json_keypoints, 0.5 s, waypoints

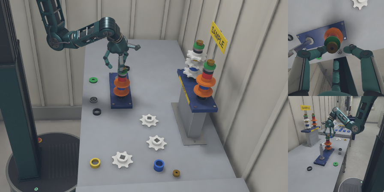R 386 -114 211, 0 0 -100, -79 -62 0, 49, tips 0 -34 153, 28 16 152, -28 16 152. Base. Camera 157 -1297 995, 24 75 -62, 97 -24 9
{"arm": {"points": [386.0, -113.4, 331.1, 413.4, -92.3, 211.2, 359.2, -135.1, 211.1], "thumb": [0.0, -34.4, 152.9], "index": [27.8, 16.0, 152.1], "middle": [-27.7, 16.0, 152.1]}, "base": [0.0, 0.0, 0.000]}

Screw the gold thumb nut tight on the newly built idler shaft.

{"arm": {"points": [424.4, -141.4, 331.5, 449.9, -120.8, 211.5, 397.9, -161.1, 211.5], "thumb": [0.0, -28.5, 150.8], "index": [27.4, 15.7, 152.2], "middle": [-27.6, 16.3, 152.0]}, "base": [0.1, 0.0, 0.000]}
